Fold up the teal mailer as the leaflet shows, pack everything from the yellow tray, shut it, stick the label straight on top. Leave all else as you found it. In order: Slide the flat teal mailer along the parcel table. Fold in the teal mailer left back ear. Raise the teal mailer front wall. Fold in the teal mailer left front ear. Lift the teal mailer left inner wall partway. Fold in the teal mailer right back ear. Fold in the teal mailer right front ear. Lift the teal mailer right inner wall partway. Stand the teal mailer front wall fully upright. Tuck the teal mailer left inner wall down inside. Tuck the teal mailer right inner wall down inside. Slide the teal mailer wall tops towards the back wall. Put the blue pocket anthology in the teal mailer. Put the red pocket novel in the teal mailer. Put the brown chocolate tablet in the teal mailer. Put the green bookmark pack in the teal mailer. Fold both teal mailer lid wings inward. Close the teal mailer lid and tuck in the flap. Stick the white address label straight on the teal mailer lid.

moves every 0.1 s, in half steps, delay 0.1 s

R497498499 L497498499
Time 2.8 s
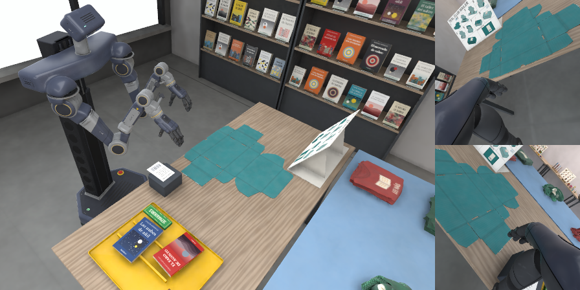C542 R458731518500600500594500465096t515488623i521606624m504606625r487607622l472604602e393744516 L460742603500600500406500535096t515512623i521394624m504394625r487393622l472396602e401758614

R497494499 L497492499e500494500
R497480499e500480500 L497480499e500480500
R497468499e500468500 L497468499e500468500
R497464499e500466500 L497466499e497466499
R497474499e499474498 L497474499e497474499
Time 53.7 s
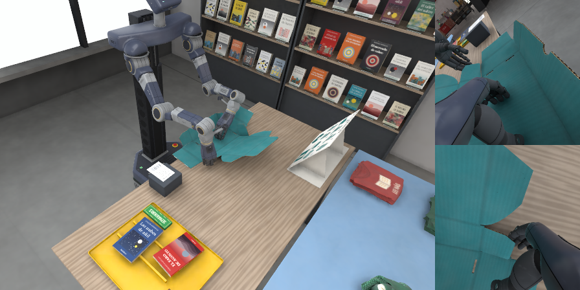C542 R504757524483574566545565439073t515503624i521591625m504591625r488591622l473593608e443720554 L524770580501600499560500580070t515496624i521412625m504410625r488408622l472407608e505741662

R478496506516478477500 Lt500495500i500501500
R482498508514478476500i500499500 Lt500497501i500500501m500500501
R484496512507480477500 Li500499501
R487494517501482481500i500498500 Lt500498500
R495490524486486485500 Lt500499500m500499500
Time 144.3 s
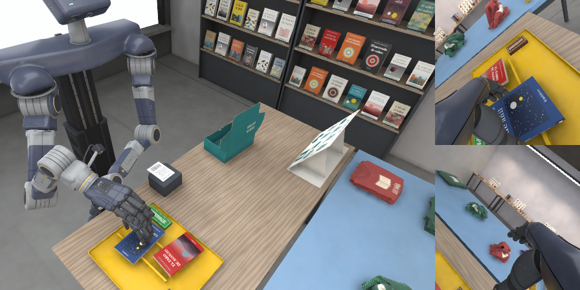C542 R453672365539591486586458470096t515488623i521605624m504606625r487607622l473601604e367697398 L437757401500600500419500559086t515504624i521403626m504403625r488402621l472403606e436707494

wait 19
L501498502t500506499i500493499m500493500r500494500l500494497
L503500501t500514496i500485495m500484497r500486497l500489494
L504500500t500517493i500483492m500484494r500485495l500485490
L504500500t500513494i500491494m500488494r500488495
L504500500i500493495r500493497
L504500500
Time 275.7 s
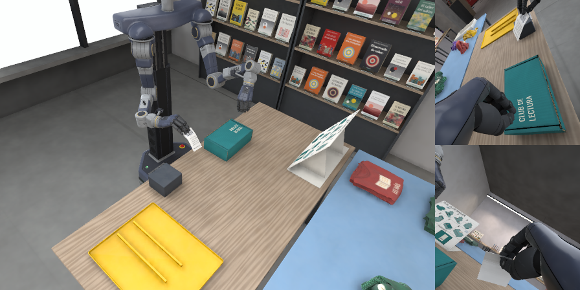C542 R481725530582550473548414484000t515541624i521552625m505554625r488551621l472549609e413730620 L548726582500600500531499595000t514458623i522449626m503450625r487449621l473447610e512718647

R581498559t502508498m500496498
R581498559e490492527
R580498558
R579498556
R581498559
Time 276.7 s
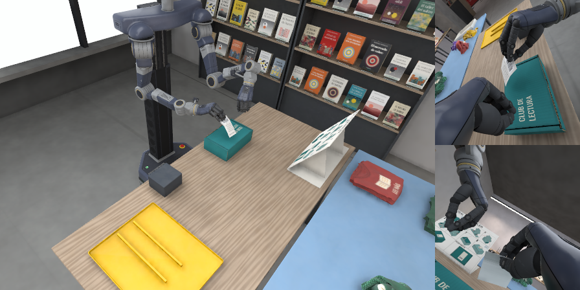C542 R527724561582550473548414484000t515541624i521552625m504554625r488551621l472549609e407730619 L548726582500600500531500595000t514458623i522449626m503450625r487449621l473447610e512718647

hold
hold
hold
hold
hold
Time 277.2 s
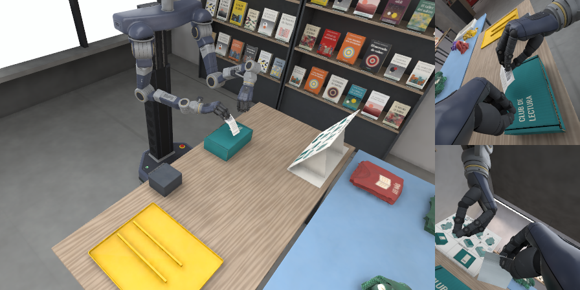C542 R528725562582550473548414484000t515541624i521552625m504554625r488551621l472549609e408730617 L547726583500600500531500595000t514458623i522449626m503450625r487449621l473447610e512718647

R497498499
R496498498
hold
hold
hold
R496510500508504493500
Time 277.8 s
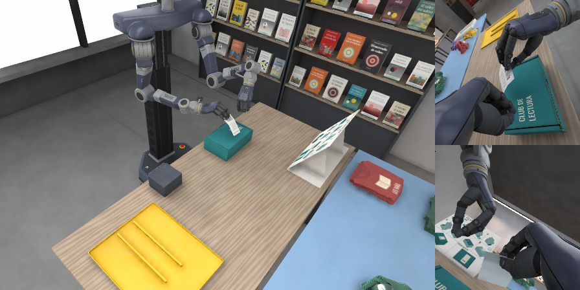C542 R528724562582550473548413484000t515541624i521552625m504554625r488551621l472549609e408730617 L548726582500600500531500595000t514458623i522449626m503450625r487449621l473447610e512718647

R492520498515508489500
R492522498518510487500
R492522498517510485500
R490522499517510485500
R492520498517508485500
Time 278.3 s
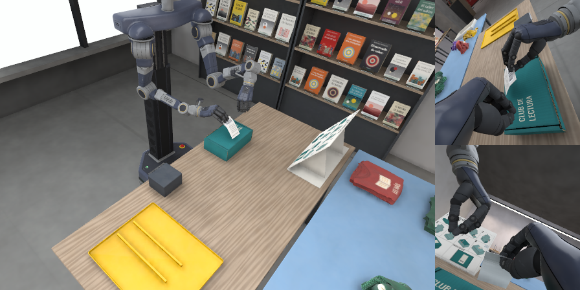C542 R527730561585545473536412469000t515541624i521552625m504554625r488551621l472549609e411728627 L548726583500600500531500595000t514458623i522449626m503450625r487449621l473447610e512718647

R495512499511504491500
hold
hold
hold
R498510501 L494506490
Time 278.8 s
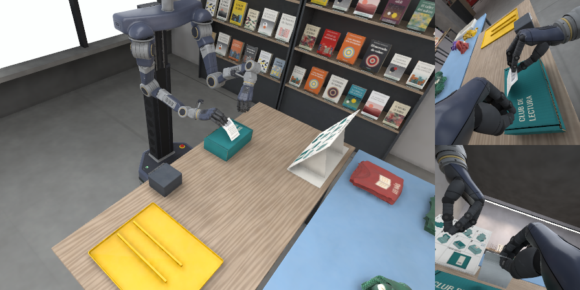C542 R526732560587542473531413462000t515541624i521552625m504554625r488551621l472549609e413727629 L548726582500600500531500595000t514458623i522449626m503450625r487449621l473447610e512718647

R496524500 L489512477
R493526504 L486516471
R488526507 L487514470
R485524511 L488514472
R486524513 L487514473
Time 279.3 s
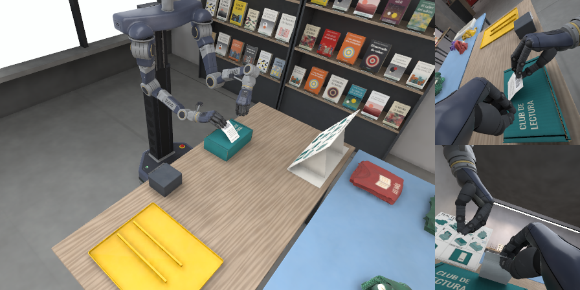C542 R524739561587542473531413462000t515541624i521552625m504554625r488551621l472549609e414726632 L545731575500600501531499595000t514458623i522449626m503450625r487449621l473447610e511718645

R488524512 L487514473
R489526509 L488514472
R490526506 L488514472
R491526505 L486518471
R493514504 L475530466
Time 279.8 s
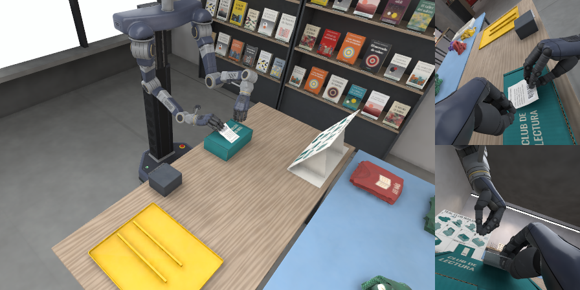C542 R522745563587542473531413462000t515541624i521552625m504554625r488551621l472549609e415726634 L542734568500600501531499595000t514458623i522449626m503450625r487449621l473447610e509717643

R497504502 L468544461
L467550464
L472548468
L483538482
L491528493
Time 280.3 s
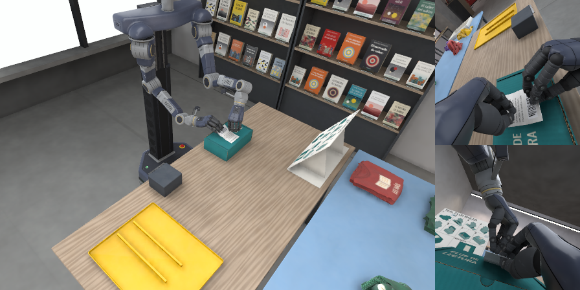C542 R521747564587542473531413462000t515541624i521552625m504554625r488551621l472549609e415726634 L535747558500600501532499595000t514458623i522449626m503450625r487449621l473447610e506718643

L497522499
L499520503
L499514503
hold
Rt503511496i499494498m500500499
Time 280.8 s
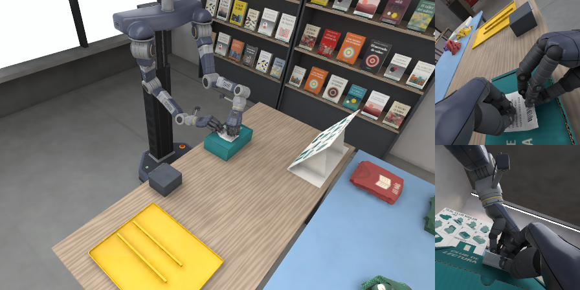C542 R521747563586543473531413462000t515539625i521551625m504552624r488551621l472549609e415726634 L534751557500600500531500595000t514458623i522450625m503450625r487449621l473447610e506719644

L500508504
hold
hold
R497492502t501506498i500497499m500499500
R498490501t500499500i500499500m500499500r500499500
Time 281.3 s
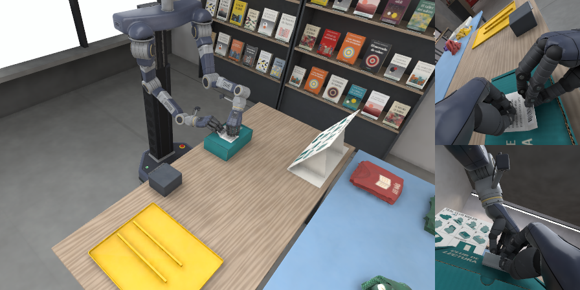C542 R521747563586543473531413462000t515539625i520551625m504553624r487552621l472549609e415726634 L534751557500600500531500595000t514458623i522450625m503450625r487449621l473447610e505719644

R500488500t500499500i500502500m500502500r500502500l500502500 Li501500500
R500488500t500498500i500504500m500504500r500504500l500503500
R500490500t501498499i500505500m500505500r500505500l500505500 Lt501499499
R499492498t501495499i500511500m500509501r500508500l499509500
R499492498t501491498i500513500m500512501r500512500l499515500
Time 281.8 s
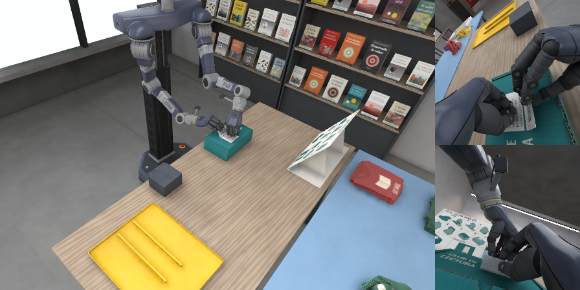C542 R522745563587542473531413462009t514532625i521555625m504557624r487556621l473553609e415726634 L534751557500600500531500595000t514458623i522450625m503450625r487449621l473447610e506719644

R499492498502500499500t501492498m500509501r500509500l500512500
R499494498513500495500r500507500l500509500
R495496496527500491500l501505500
R495498496533500490500t501502500
R495500496532500488500t501504500
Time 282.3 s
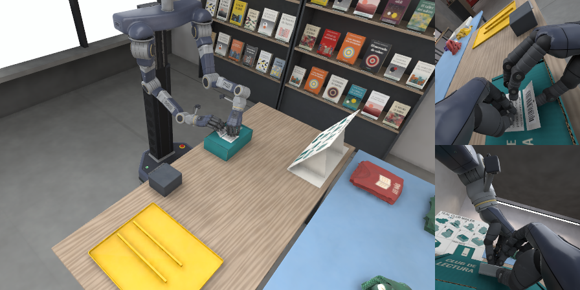C542 R522744562589541479527417451031t514521624i521567625m504567625r487568621l472569609e414726633 L534751557501600500531500595000t514459622i522451625m504451625r487449621l473447610e506719644

R494502497532500488500t502505500
R494502497533500490500t502505500
R493502495533500490500t502505500
R493500495531500489500t502505500
R491492501519500493500 Li499500500
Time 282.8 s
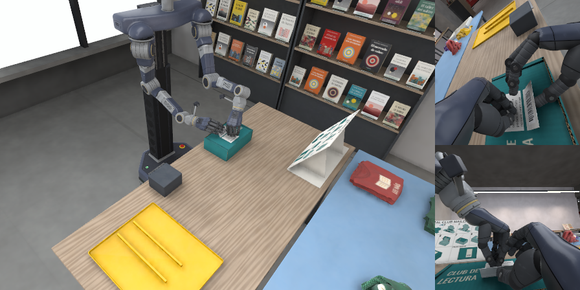C542 R521745561593536491519434428028t515524624i521567625m504567625r487568621l473570609e413726633 L534751557501600500531500595000t514459622i523451625m504450625r487449621l473447610e506719644

R490482506t502505499
R486476508
R489474509t504506499
R492474507t504505499 Lt501498500
R493474504t504504500
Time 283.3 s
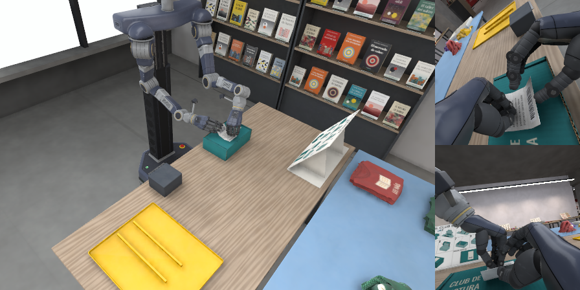C542 R519740562593535493518437424025t514527624i521567625m504567625r487568621l473570609e411725635 L534750557500600499531500595000t514459622i522451625m504450625r487449621l473447610e506719644

R495476503t503502500
R496476505
R495482503t503502499
hold
Rt501500500
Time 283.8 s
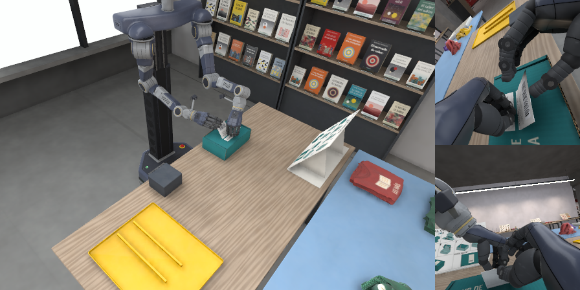C542 R518735563594535493517437424023t517529624i521567625m504567625r487568621l473570609e409725636 L534751558500600500531500595000t513459623i522451625m504451624r487449621l473447610e505719644

Rt498497501
Li501499500
hold
R501500502 Lt501499499
R501502502
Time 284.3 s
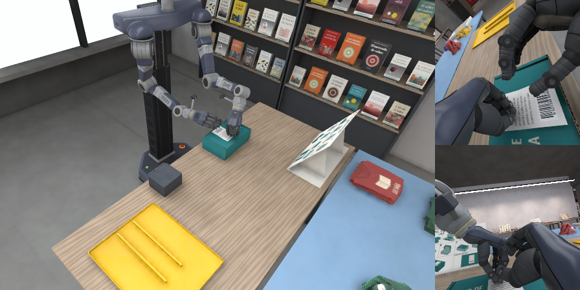C542 R518735563593535493518437424026t516526625i521567625m504567625r487568621l473570609e409725636 L534751557501600500531500595000t514459623i522450625m504451624r487449621l473447610e506719644

hold
hold
hold
hold
R498498501499500503500 Lt501498500
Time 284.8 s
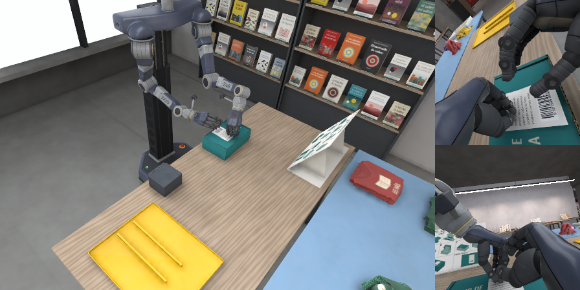C542 R518736563593535493518437424026t515526625i521567625m504567625r487568621l473570609e409725636 L534751557501600500531500595000t514459622i522451625m504451624r487449621l473447610e506719644

R490494499490498511500 L498504504
R482488497479496519500 L498500504
R477484497475494524500 L498498504
R476484495473494525500 L498494504i499500500
R476484495475494524500 L499492503i499501500
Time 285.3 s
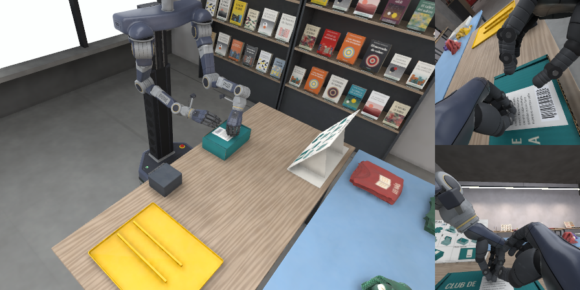C542 R515734562587547490530430435026t515526625i521567625m504567625r487568621l473570609e401726631 L534751558500600500531500595000t514458622i523449625m503450625r487449621l473447610e506719644

R477484497475494524500 L499490503
R480484498475496521500 L498490501
R483486498477496520500 L500492500t501498500
R481488499477496520500 L501492502i500502499
R480488498475494524500 L499492503
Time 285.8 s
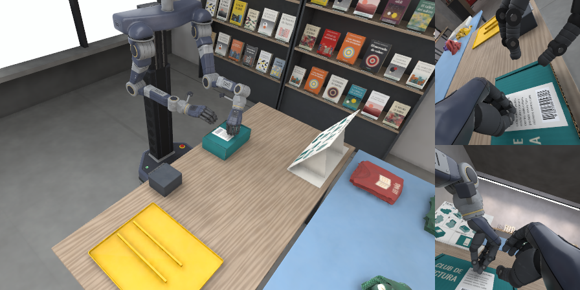C542 R509730560577562481548426453026t515526625i521567625m504567625r487568621l473570609e394726626 L534749558500600500531499595000t514458623i522449626m503450625r487449621l473447610e506718643

R478488499476494526500 L499490503
R477488497476496526500 L498490501
R472488479484496523500 L493492504
R463488448497496523500 L483496510
R457488426506498522500 L477500511
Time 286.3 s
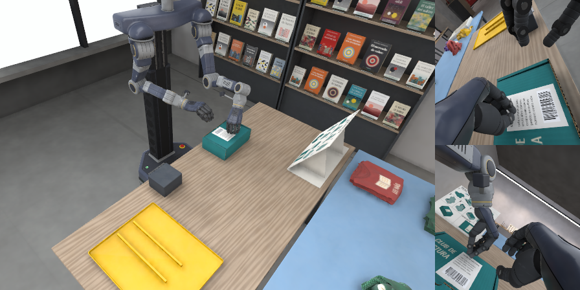C542 R502727556562573472566432469026t515526625i521567625m504567625r487568621l473570609e399726628 L533747558500600500531500595000t514458623i522449625m503450625r487449621l473447610e505719644

R454486421509498520500 L475500512t501498500
R455486422509498520500 L475500512
R456486424510500522500 L475500512
R456486424509500523500 L476500514i499503500
R456488424508498521500 L476500514
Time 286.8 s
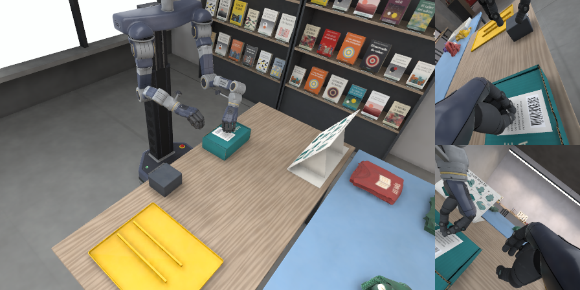C542 R489725535546586479579449465026t515526625i521567625m504567625r487568621l473570609e413732608 L527747561501600500531500595000t514458623i522449625m503450625r487449621l473447610e502722648

R468490445506498515500 L483512510
R484494477504500507500 L491530505
L498528504
L499514503
hold
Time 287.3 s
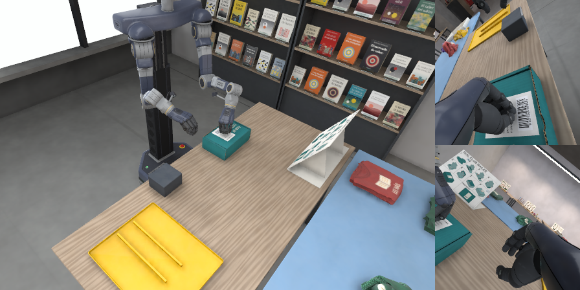C542 R483723525539591483583458463026t515526625i521567625m504567625r487568621l473570609e417731599 L524751562501600500531500595000t514458624i522450626m503450625r487449621l473447610e500724650

L500506504
L500494504
L500476504
L485470514
L461482532
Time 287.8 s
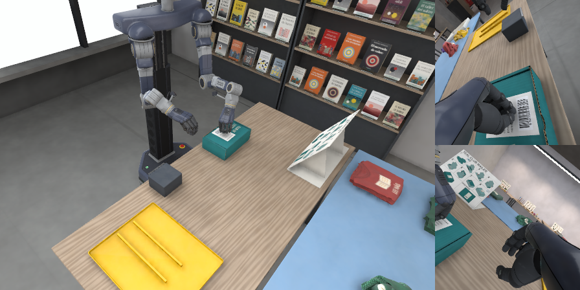C542 R483723525539591483583458463026t515526625i521567625m504567625r487568621l473570609e417731599 L524748563500600500531500595000t514458624i522449626m503450625r487449621l473447610e500724650

L459508533
L480528517
L496530505
Li500502499
hold
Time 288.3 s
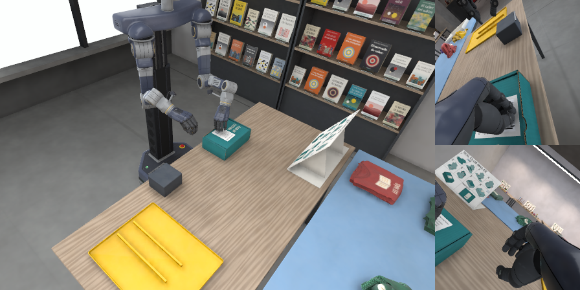C542 R483723525539591483583458463026t515526625i521567625m504567625r487568621l473570609e417731599 L518751568500600500531500595000t514458624i522450625m504451625r487449621l473447610e497726656

Lt502491497i499505498m501502499
Lt504477490i498513494m501506497
Lt506467482i497519490m501509495
hold
R500498504 L500504504t506472484i496518491
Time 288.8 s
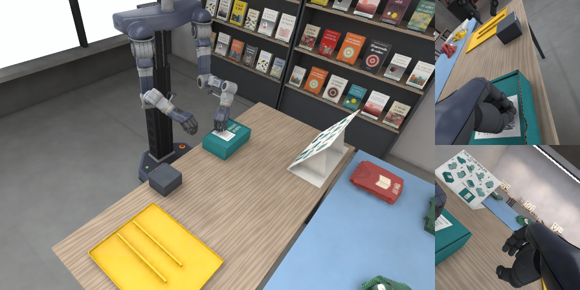C542 R483723525539591483583458463026t515526625i521567625m504567625r487568621l473570609e417731599 L518751567500600500531500595000t513452622i522451625m503451625r487449621l473447610e497726656

hold
hold
Lt505481490i497513494m502506497
Lt503489494i499508496m501504498
Lt502498498i499503499m500502500
Lt500504501i498499501m499500501
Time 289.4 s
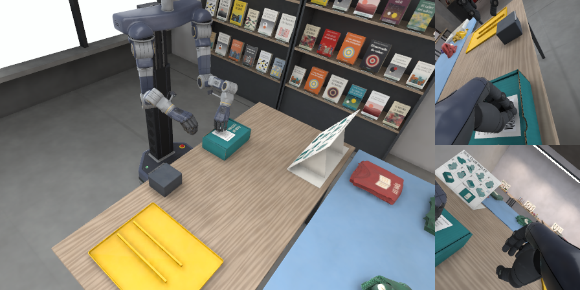C542 R483723525539591483583458464026t515526625i521567625m504567625r487568621l473570609e416731599 L518751567501600500531500595000t514453622i524451625m504450625r487449621l473447610e497726656

L499502503t500503501i499499501
L499486503t500502500
L506470499e501492481
L533472476
L559488454
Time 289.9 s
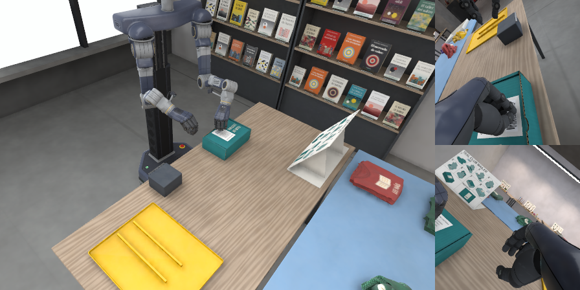C542 R483723525539591483583458464026t515526625i521567625m504567625r487568621l473570609e416731599 L519747567500600500531500595000t513457622i523450626m503450626r487449621l473447610e498724651

L574498445
L572500449
R499498503 L543516470
L514530492m501500499
L499524503
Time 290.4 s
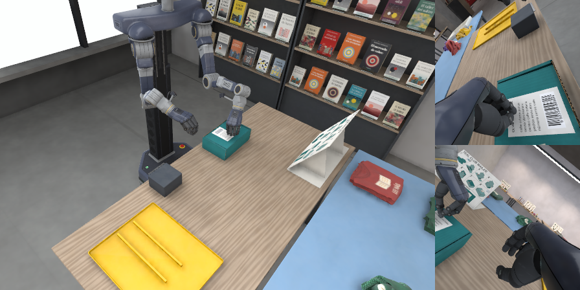C542 R483723525539591483583458464026t515526625i521567625m504567625r487568621l473570609e416731599 L534750555500600501531499595000t513457622i523450626m503450626r487449621l473447610e506717641

Lt501499500
Li500501500
L499504505
L499482505
L498458508500498500500i499501500m500501500
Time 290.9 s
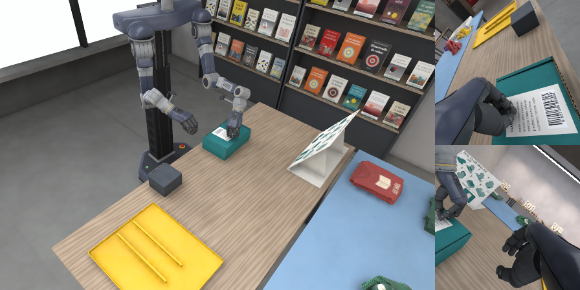C542 R483723525539591483583458463026t515526625i521567625m504567625r487568621l473570609e416731599 L534750555500600500531500595000t514457622i523450626m504450625r487449621l473447610e506717641

L500442521497494499500
L504444539497490499500
L509458562496484500500
L512470581494478501500
L516476590494476501500
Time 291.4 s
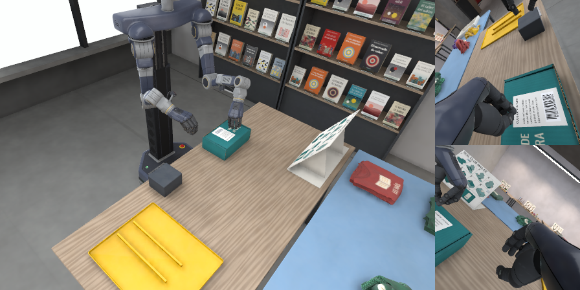C542 R483723525539591483583458464026t515526625i521567625m504567625r487568621l473570609e416731599 L536738565501600497522503598000t513458622i522450625m504450625r487449621l473447610e503722648

L516474590494476501500
L514474591494476501500
L514476591493474500500
L515476589493474500500
L515476589494476501500
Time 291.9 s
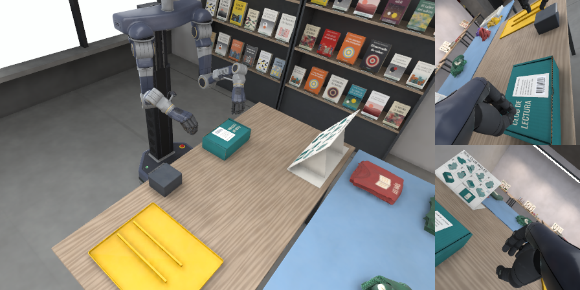C542 R483723525539591483583458464026t515526625i521567625m504567625r487568621l473570609e416731599 L540731588502599490498510599000t513458622i522450625m504450625r487449621l473447610e497729663

L513476590494476501500t501500500
L513476590494476501500
L513476590494476501500t500500499i501500500
L513478582496476500500
L507486552497486499500t500499500
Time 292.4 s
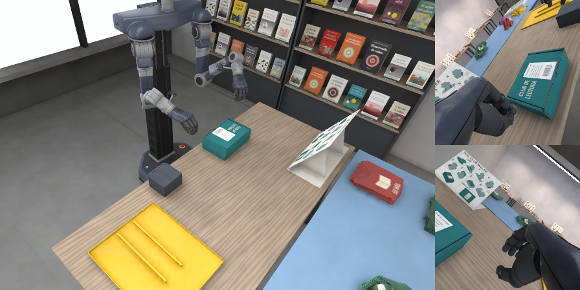C542 R483723525539591483583458464026t515526625i521567625m504567625r487568621l473570609e416731599 L544724612505599484475517595000t513458622i522451625m504450625r487449621l473447610e490731674

Li500499500
L501500502
hold
R498498501t500496500i500504500m500504501r500504500l500504500 L498498501t501500500i501497501l499500500
R494494501t500488500i500512500m500512501r500512500l500510500 L497494506t500513503i502486504m500489503r499487504l497490502
